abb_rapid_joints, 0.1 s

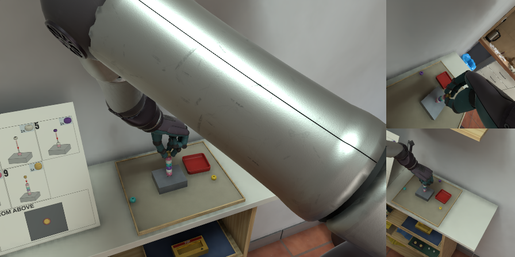R joints -27 67 -35 80 -8 39 100, 617 -60 117, 0 0 -100, 15 -99 0, 5, tips 14 36 124, 25 56 125, 6 57 125, -10 40 62, -21 40 56. Torso joints 811. Camera 70 244 630, 67 -47 -57, -56 -83 2
MoveAbsJ [-27.2,66.8,-34.7,80.3,-8.3,39.4,99.6], vmax, fine, tool0;
g_MoveTo 5.3;
Set_thumb [14.3,36.1,124.3];
Set_index [24.6,56.2,125.5];
Set_middle [5.6,56.5,125.0];
Set_ring [-9.5,40.4,61.8];
Set_little [-20.8,40.0,56.1];
Set_torso [810.5];

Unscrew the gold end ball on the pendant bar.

MoveAbsJ [-25.8,61.8,-32.9,92.4,-19.0,13.8,83.3], vmax, fine, tool0;
g_MoveTo 0.0;
Set_thumb [15.7,44.6,121.8];
Set_index [23.3,51.7,123.8];
Set_middle [5.5,52.7,123.4];
Set_ring [-9.5,40.4,59.1];
Set_little [-20.9,39.9,54.0];
